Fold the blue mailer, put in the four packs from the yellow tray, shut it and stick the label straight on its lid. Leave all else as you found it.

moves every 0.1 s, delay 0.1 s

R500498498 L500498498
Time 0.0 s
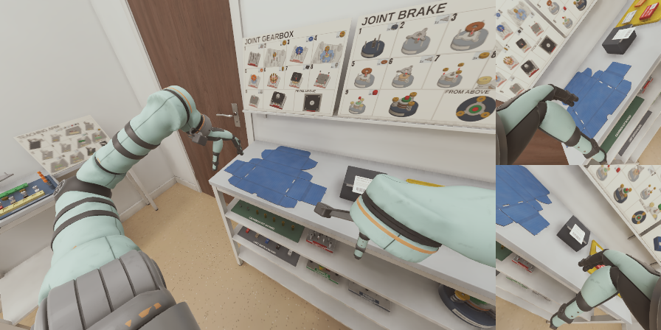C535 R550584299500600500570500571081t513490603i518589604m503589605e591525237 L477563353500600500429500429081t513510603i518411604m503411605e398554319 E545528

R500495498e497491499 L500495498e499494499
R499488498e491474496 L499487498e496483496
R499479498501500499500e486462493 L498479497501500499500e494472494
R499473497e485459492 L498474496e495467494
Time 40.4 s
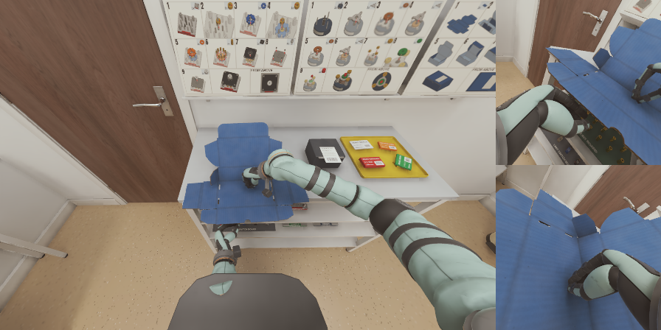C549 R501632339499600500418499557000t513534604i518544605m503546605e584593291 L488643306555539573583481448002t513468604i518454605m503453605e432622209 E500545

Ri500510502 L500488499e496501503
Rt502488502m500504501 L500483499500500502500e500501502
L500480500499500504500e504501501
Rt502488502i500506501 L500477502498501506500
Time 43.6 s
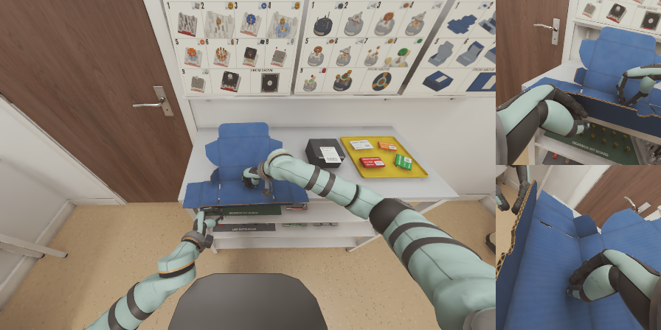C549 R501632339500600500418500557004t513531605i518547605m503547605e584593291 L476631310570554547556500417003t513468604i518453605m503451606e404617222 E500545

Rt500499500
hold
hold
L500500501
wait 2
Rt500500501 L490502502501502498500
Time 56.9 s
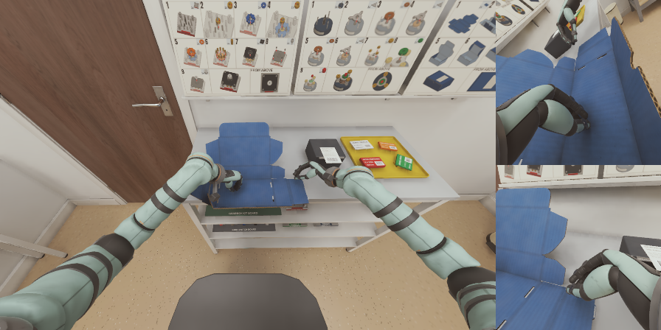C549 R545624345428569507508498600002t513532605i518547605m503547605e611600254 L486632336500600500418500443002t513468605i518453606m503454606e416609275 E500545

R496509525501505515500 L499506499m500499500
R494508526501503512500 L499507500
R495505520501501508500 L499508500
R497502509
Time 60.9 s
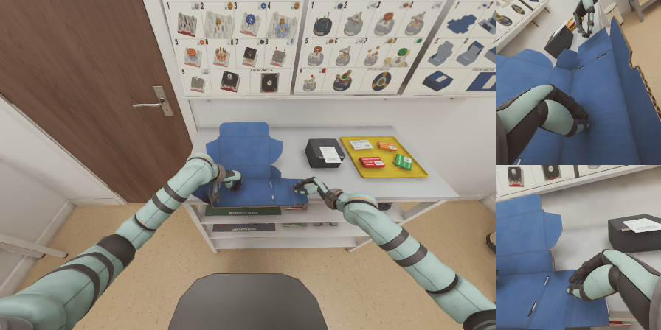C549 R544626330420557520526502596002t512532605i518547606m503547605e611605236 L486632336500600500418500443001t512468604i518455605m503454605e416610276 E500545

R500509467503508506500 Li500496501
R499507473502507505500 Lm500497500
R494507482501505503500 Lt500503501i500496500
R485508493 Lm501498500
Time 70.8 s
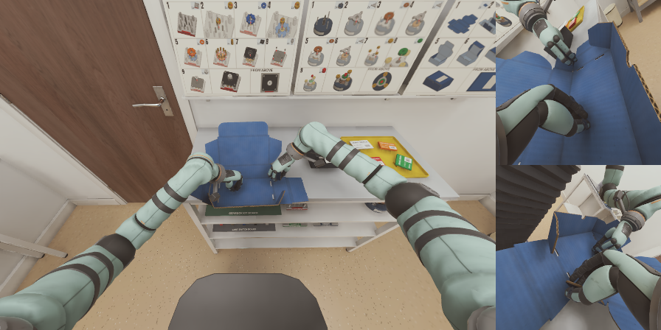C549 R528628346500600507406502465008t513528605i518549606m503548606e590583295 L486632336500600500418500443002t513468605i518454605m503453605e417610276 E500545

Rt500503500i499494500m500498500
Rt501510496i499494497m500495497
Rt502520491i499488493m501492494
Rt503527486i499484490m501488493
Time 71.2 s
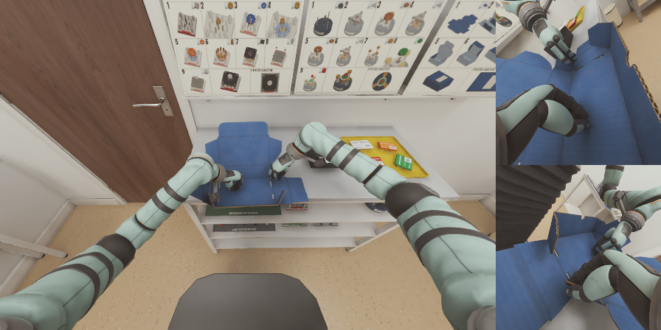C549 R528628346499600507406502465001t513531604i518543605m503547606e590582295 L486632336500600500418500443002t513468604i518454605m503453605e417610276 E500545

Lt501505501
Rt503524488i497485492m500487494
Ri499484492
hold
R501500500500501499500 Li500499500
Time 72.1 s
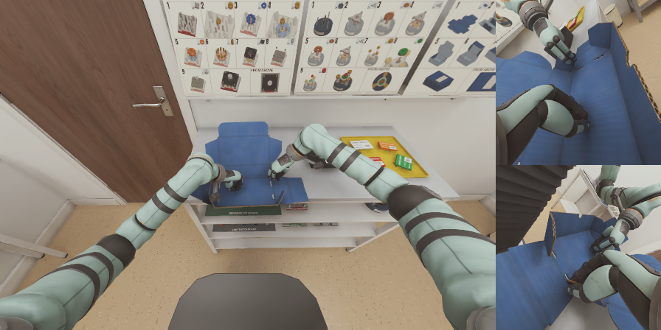C549 R526628345499600508404502472000t513533603i517543604m505545605e592584293 L486632336500600500418500443002t513468604i518453605m503453605e417610276 E500545

R490504494505516502500
R490506495505515503500
R491507496506515503500
R492508496506514503500
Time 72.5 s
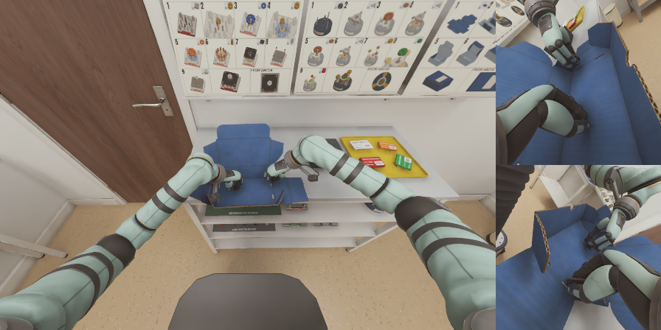C549 R522629343499599515400500496000t513533603i517543604m505544605e596588288 L486632336500600500418500443002t513468604i518453605m503453605e417610276 E500545

R494509497504509502500
R496509499502505501500
R498508500
R500507500 Lt502504501
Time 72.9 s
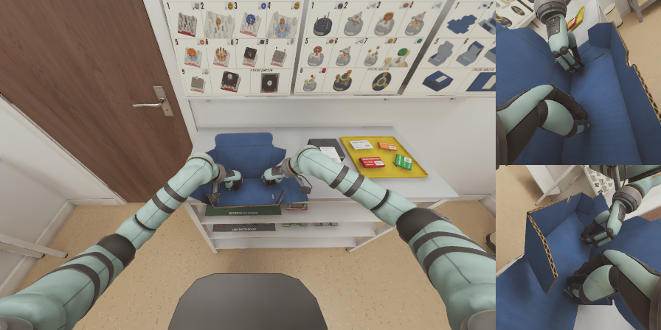C549 R520632342499598522401497511000t514534603i517543605m505543604e597592284 L486632337500600500418500443002t513468604i518453605m503453605e417610276 E500545

R500507500m499492496
hold
hold
L499499499500498500500t502511502i500492501m501492501
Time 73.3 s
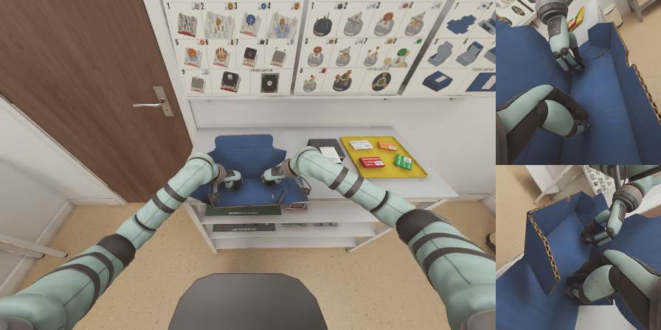C549 R520632342499597523401496511000t514533603i517543604m502542604e597593284 L486632337500600500418500443002t512468604i518453605m503453605e417610277 E500545

L499490498500495500500t502519501i500484500m501486500
Rt502524488m502494497 L500477498500493500500t501524500i500480499m501484499
R501507500 L498468498499491499500t499517499i500482500m500484500
L494468497499488498500t499514499i500484500m499484500
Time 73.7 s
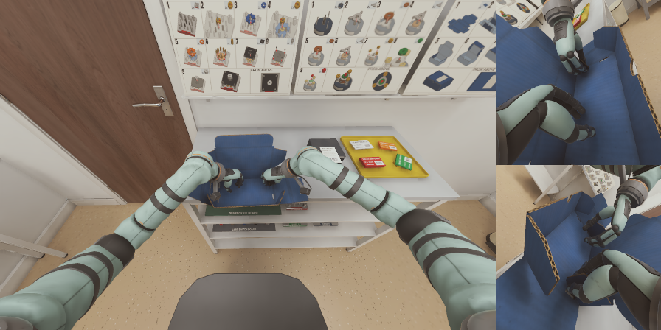C549 R520632342499597522401496511000t514533603i517543604m502542604e597592283 L486627336500600500421500438031t514484605i518440605m504441605e416609277 E500545

L490471497499485497500t499513499i500485500m499482500
L487474496499483497500t499512500i500484500m500481500e496498500
L486476496499483497500t500513499m500484500e496498500
L485477496498484496500t500509499e495497501
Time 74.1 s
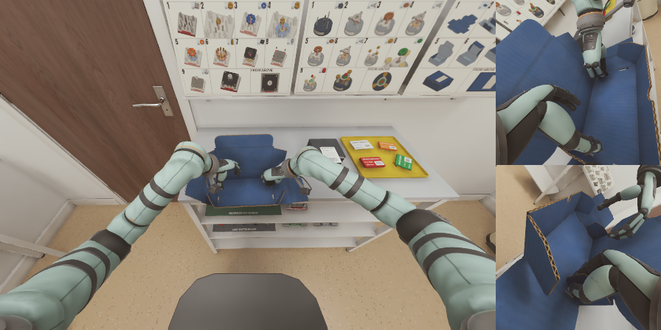C549 R520632342499597522401496511000t514533603i517543604m503542604e597593283 L482614334504600500437502422070t513502604i518419605m503420605e414607279 E500545

L484478496498484496500i500497499
L481482496498484495500
L477485496498485494500
L471491496498486493500i500499500
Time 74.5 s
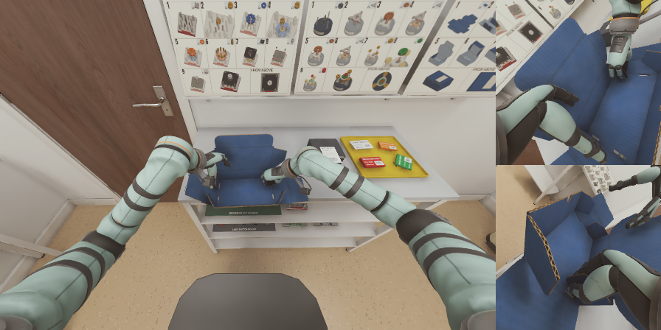C549 R520632342499597522401496511000t514533603i517543604m503542604e597592283 L475605332512599499459504409081t513510603i518412604m504411605e411606278 E500545

L467496497498486491500
L464499497497486490500e483507473
L462501497497487491500e485507470
Re496506497 L462502496498487491500e485506469
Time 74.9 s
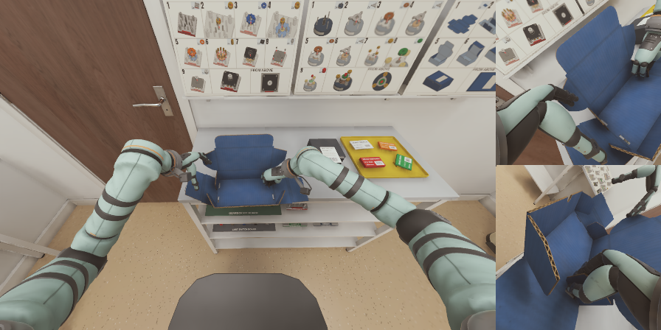C549 R520632342499597522401496511000t514533603i517543604m503542604e597592283 L461603331526597500481505402081t513510603i518411604m504410605e402607269 E500545

L463502496498487490500e487506469
L466504495499488489500e492508467
L470506494500489488500e499511464
L480511492502492487500e510516461
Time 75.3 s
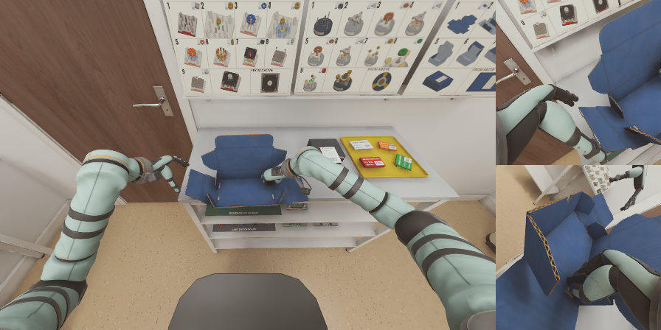C549 R520632342499597522401496511000t514533603i517543604m503542604e597593283 L445604329541591503501503400081t513510603i518411604m504410605e397610255 E500545

L488515490504494486500e519520457
L493518488506495486500
L497519488508497486500
L499519489508498485500
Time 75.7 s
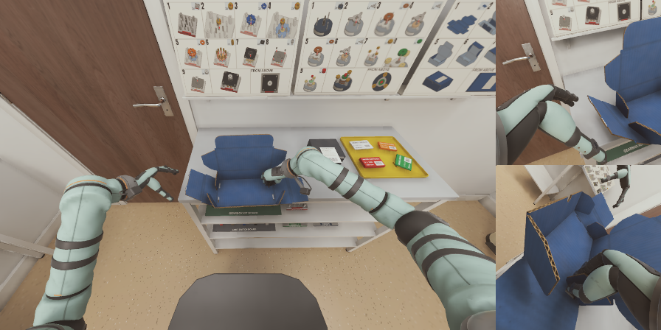C549 R520632342499597522401496511000t514533603i517543604m503542604e596593283 L439610325559580513512507401081t513510603i518411604m504410605e404618236 E500545

L499519489507497486500
L499517490506497488500
L499513493505498491500
L500506497503499495500
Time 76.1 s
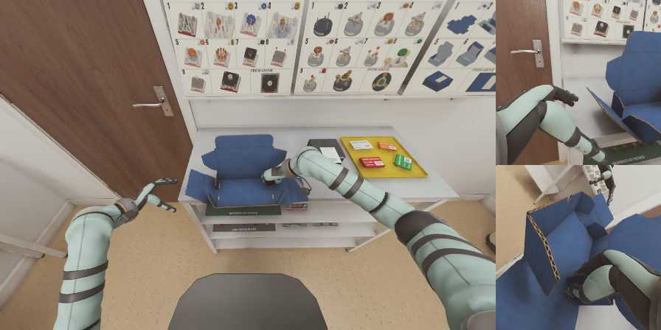C549 R520632342499597522401496511000t514533603i517543604m503542604e596593283 L439618321574563524518515403081t513510603i518411604m503410605e416622220 E500545

hold
L500500500
Le503501501
hold
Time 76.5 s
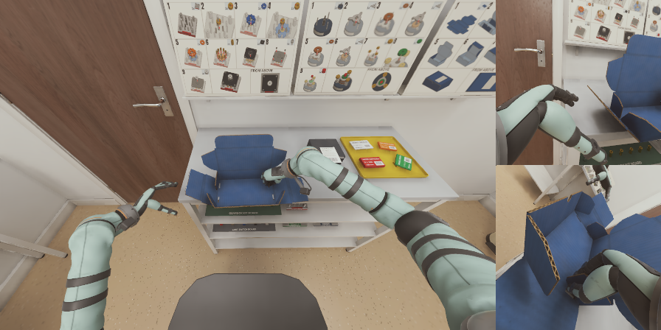C549 R520632342499597522401496511000t514533603i517543604m503542604e596593283 L438620320576559526520517404081t513510603i518411604m504410605e419622217 E500545

hold
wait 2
L501499501
L502499500
hold
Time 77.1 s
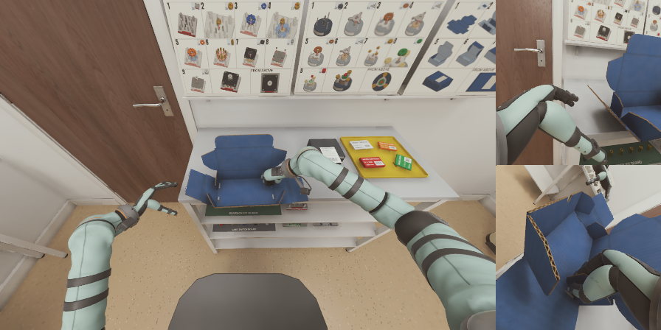C549 R520632342499597522401496511000t514533603i517543604m503542604e596593283 L438620320576559526520517403081t513510603i518411604m504410605e419622218 E500545

hold
L500499501
hold
L503502500500500499500e499499498
L508509500500500498500e498498494
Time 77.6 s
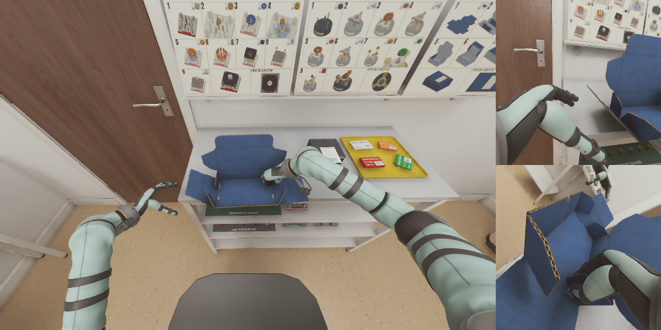C549 R520632342499597522401496511000t514533603i517543604m503542604e596593283 L439620319576559526520517403081t513510603i518411604m504410605e420622218 E500545

L513513500500500498500e502499494
L518513500e507501495
L520507501500500502500e505501498
L521497501499499508500e500500502
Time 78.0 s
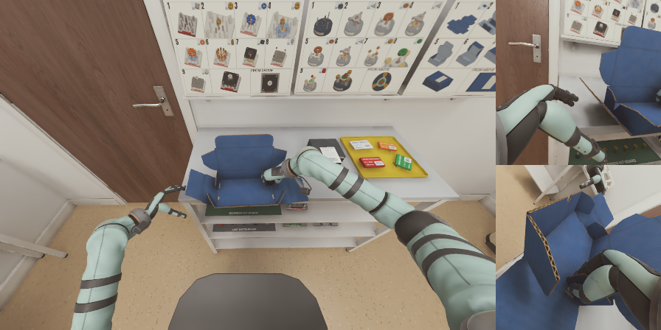C549 R520632342499597522401496511000t514533603i517543604m503542604e596593283 L446625319577558526520517403081t513510603i518411604m503410605e421622215 E500545

L520488501497498513500e497501507
L517483501497498515500e498502514
L515482501498499517500e503504520
L515483502497500518500e504505524
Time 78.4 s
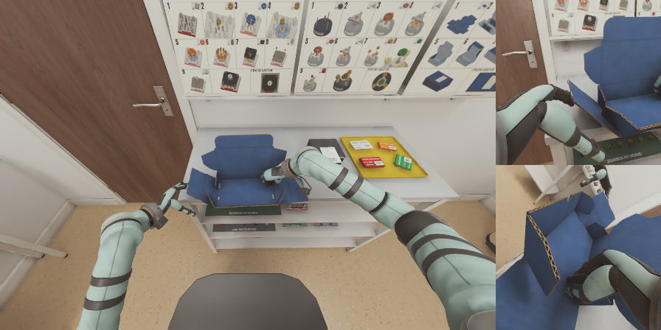C549 R520632342499597522401496511000t514533603i517543604m503542604e596593283 L453621319563573526519518403081t513510603i518411604m504410605e421623218 E500545

L516485502497500517500e499503528
L517487501498500517500e500502530
L518489501498499518500e507503532
L520490502498499518500e510501535
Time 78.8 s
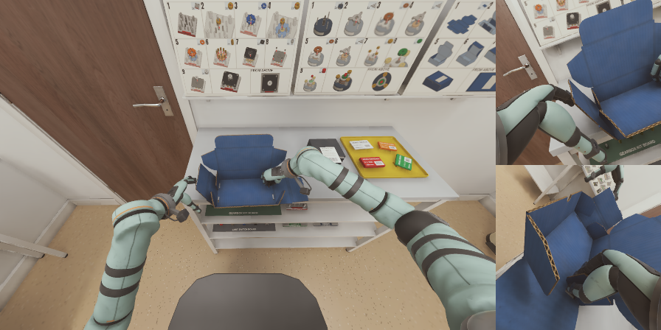C549 R520632342499597522401496511000t514533603i517543604m503542604e596593283 L460615320541588524515519403081t513510603i518411604m504410605e422624230 E500545

L522491502499502515500e508499531
L524494502502506512500i502500500e505499522
L523499502505508509500e502500510
L521504502507507506500i503501501e496500499
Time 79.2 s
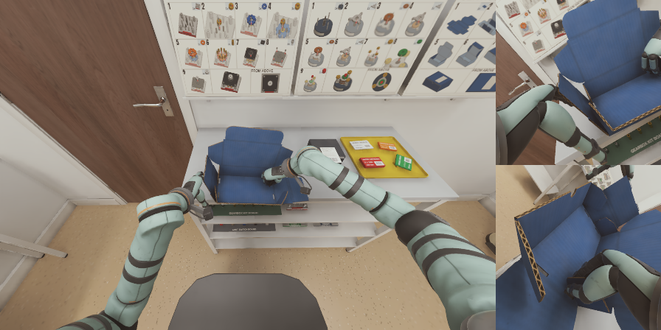C549 R520631342499597522401496511000t514532604i517541604m503540604e597593283 L468612321522594525508524403081t513511603i516411604m504410605e426625242 E500545

L520509502509505503500e490499493
L518511502511502503500i504499500e488499489
L515512501510500503500i504498500
L514512501507500502500i508500500
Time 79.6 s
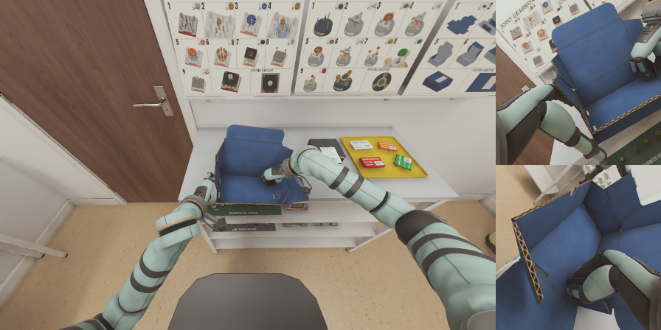C549 R520631342499597522401497511000t514531604i517541603m503540603e597593284 L474615321518590539504539408081t513511603i512410603m503410605e423624240 E500545

L513510502504501502500
L511507502i511503502
Li513504502
Li514505503
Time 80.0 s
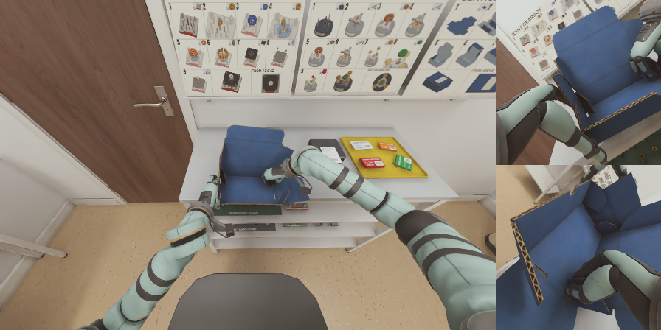C549 R521632343500597523401497511000t514531604i517540603m503540603e598593284 L476617322515587546507546411081t513511603i510408602m502410605e423624237 E500545

Li515506503
L508503502497505501500
L505501502494506500500i516508503
L502498502492506500500i516510504
L500496502491506500500
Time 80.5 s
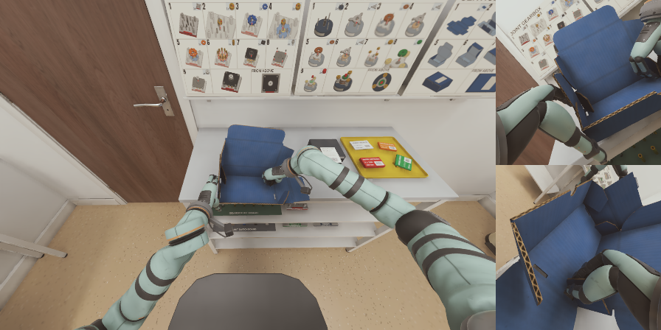C549 R521632343500597523401497511000t514531604i517540603m503539603e597593284 L475616321517588544507544410081t513510603i512407602m502410605e423624237 E500545

L498495502489505499500i513511504
L496494501489504499500i512511503
L493494499490502499500e507500512
L489495499490498498500i508506501e503499512
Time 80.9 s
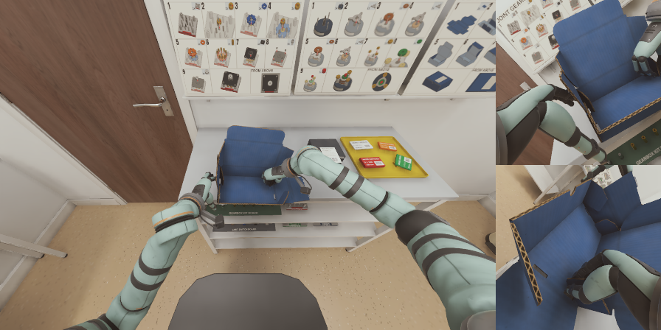C549 R520632342499597522401497511000t514531604i517540603m503539603e597593283 L472614321520593532505532405081t513510603i521413605m503410605e426625240 E500545

L484498499492496495500e496499504
L479502499496497489500i503498500e484498490
L477506499499499485500i501496499e474496478
L479508499501501483500i499495499
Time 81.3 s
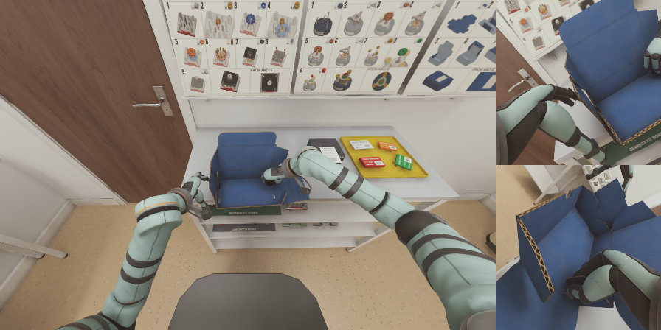C549 R520632342499598522401497511000t514531604i517541603m503540603e596593283 L464613320527593523512521403081t513510603i527419606m503410605e423624240 E500545

R500506500500500500500 L481509499502501483500i497495498
L482510499502501483500i494495499
L484511499502501483500i494496499
L485513500502500483500i494498499
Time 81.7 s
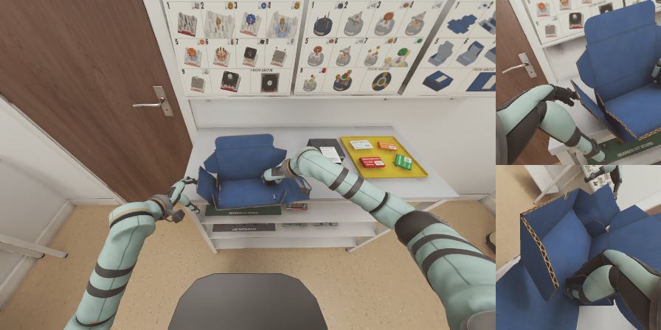C549 R520632342499597523401496511000t514531604i517541603m503541603e596594283 L457617320551583524516518403081t513510603i524413605m503410605e411621228 E500545

L483514500503500483500i496500500
L480513499503501483500
L477505499502501487500
L474493500501501493500i499500500
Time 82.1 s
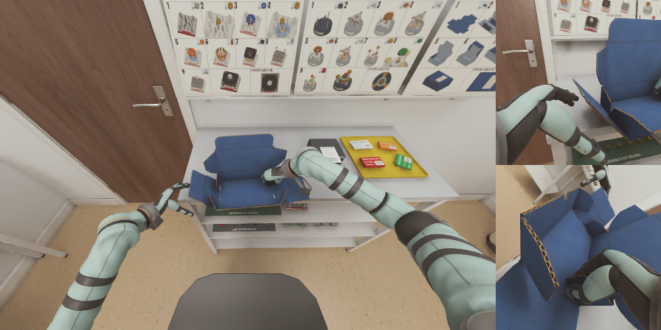C549 R520632342499597523401496511000t514531604i517541603m503541603e596594283 L450622319571566526519517403081t513511603i519411604m503410605e403616217 E500545

L480482501498503499500
L490475501493506504500
L498472503489508507500
L503472504488509508500
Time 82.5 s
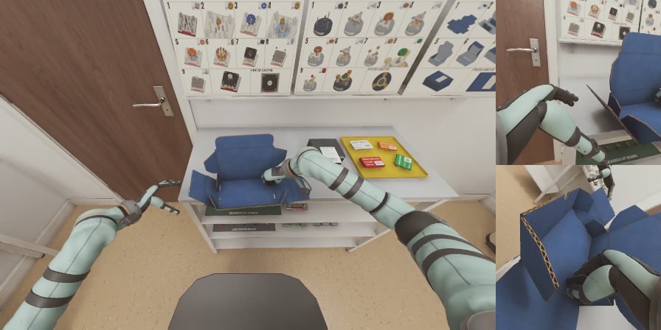C549 R520632342499597523401496511000t514531604i517541603m503541603e597594283 L441616319574565519515512402081t513511603i518411604m503410605e390607220 E500545

L512475505489510507500
L526480506491510505500e487483548
L533486507495508504500e500494545
L533492506498507502500e507500535
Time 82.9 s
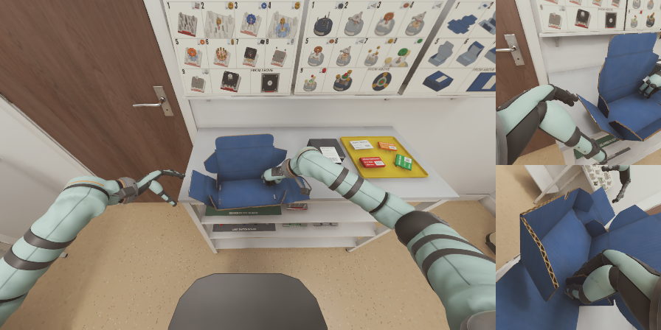C549 R520632342499597523401497511000t514531604i517541603m503541603e597593283 L447606320568573498500497400081t513511603i518411604m503410605e379596240 E500545

L524497504
L510499502
L502499500500501500500
hold
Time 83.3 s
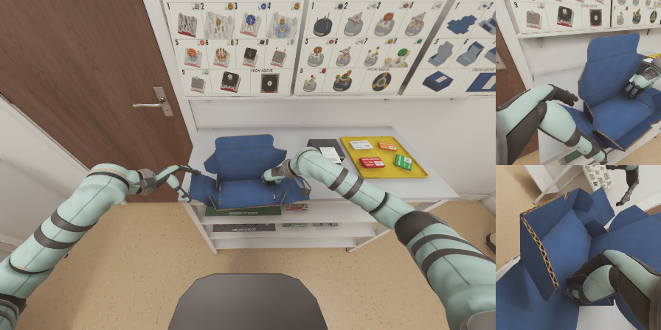C549 R520632342499597522401496511000t514531604i517541603m503541603e596594283 L457604322566575492494495400081t513511603i518411604m503410605e381597250 E500545

hold
L508499500500498499500
L517499500500497499500
L518500504500498500500
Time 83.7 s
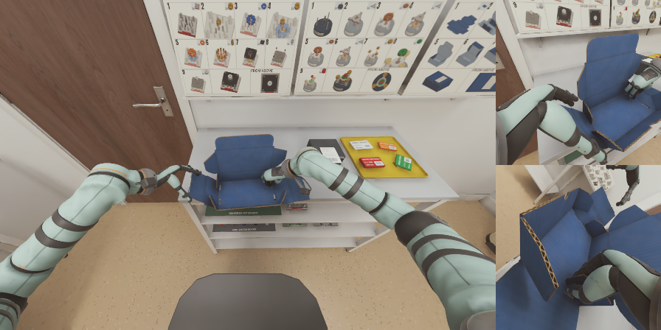C549 R520632342499597522401496511000t514531604i517541603m503541603e596594283 L459604322566574492495495400081t513511603i518411604m503410605e382598251 E500545

L515500509500498501500
L509499513
L502499516
L497499516
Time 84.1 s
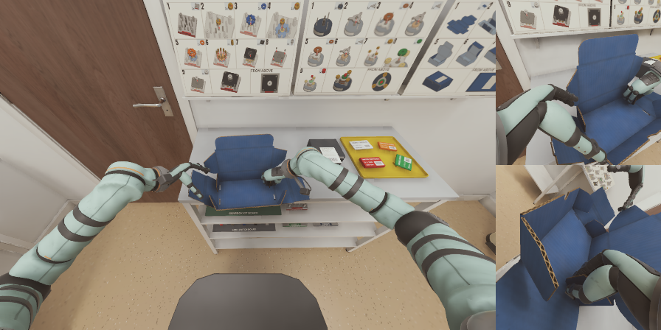C549 R520632342499597522401496511000t514531604i517541603m503541603e596594283 L465604325566575494498494400081t513511603i518411604m503411605e386600257 E500545

L495499516
L496499515
L498499514
L499499514e505502508
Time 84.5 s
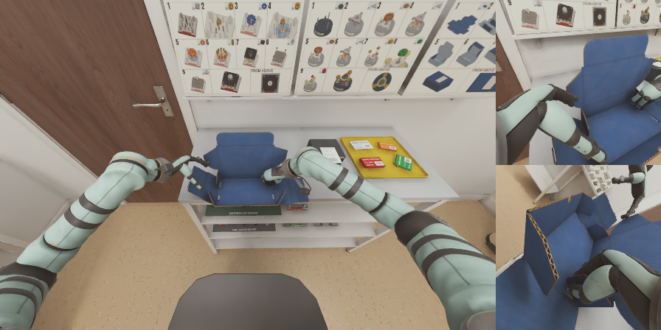C549 R520632342499597523401496512000t514532604i517541604m503540603e597594283 L463604333566575494498494400081t513511603i518411604m503411605e387599261 E500545

L499499513
L500499512m501498499
L500499512
L500498510
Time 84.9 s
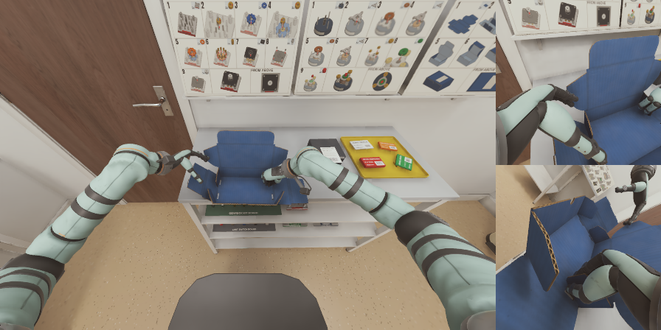C549 R520632342499597523401496512000t514532604i517542604m503540603e597594282 L462604338566575494498494400081t513511603i518411604m503411605e389598264 E500545

L500498508
Lm501498500
L500499500
L500499495
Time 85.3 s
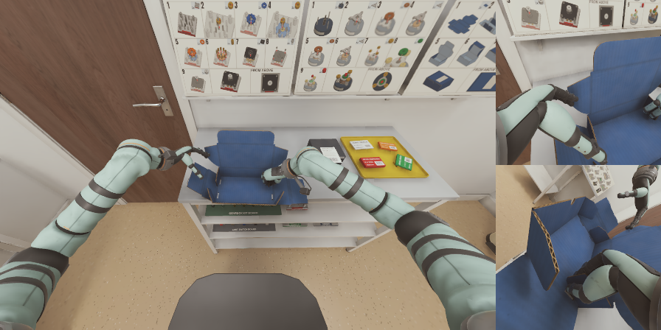C549 R520632342499597523401496512000t514532604i517542604m503541603e597594282 L462604342566575494497494400081t513511603i518411604m504410605e390598267 E500545

L501499489
L501499483
L501499480m500501500
L500499479
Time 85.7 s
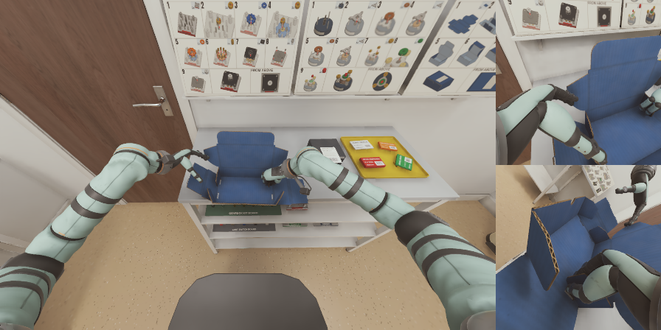C549 R520632342499597523401496512000t514532604i517542604m503541603e597594282 L462604337566575495498495400081t513511603i518411604m504409605e388598263 E500545

L501499480m499501500
L501499483
L501499487e499503490
L501499492
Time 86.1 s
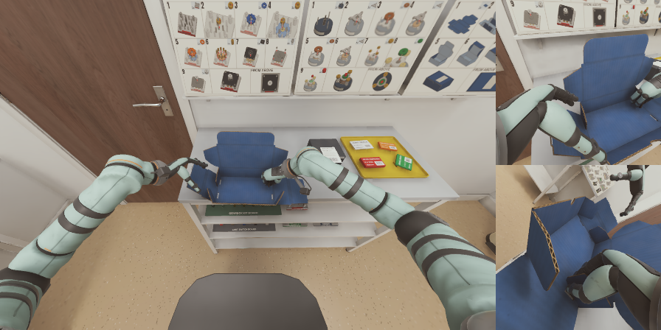C549 R520632342499597523401496512000t514532604i517542604m503541603e597594282 L462604329566575495498495400081t513511603i518411604m503410605e385598258 E500545

hold
hold
hold
L500498506500502500500
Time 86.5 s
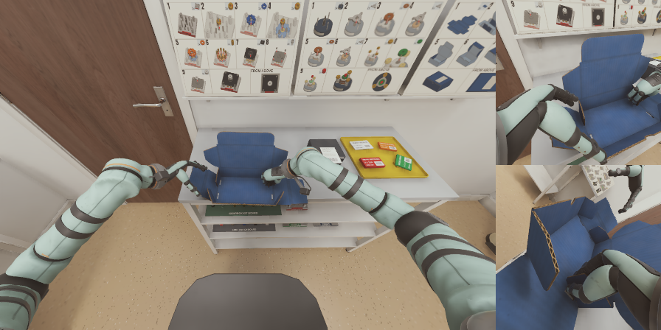C549 R520632342499597523401496512000t514532604i517542604m503541603e596594283 L462605327566575494498495400081t513511603i518411604m503410605e385599256 E500545

L499498513500504500500
L498498519500505500500
L498498522500506500500
L499498522500506500500
